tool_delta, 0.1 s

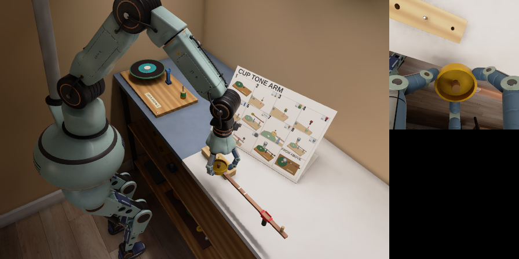R 101 776 649, -1 100 -5, 40 -5 -92, 57, tips 0 -34 146, 32 21 146, -31 20 146. Base. Camera 1716, 2 69 73, 100 -3 0

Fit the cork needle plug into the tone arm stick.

R500500500500500500485t500515496i466487484m533488486 B503500500
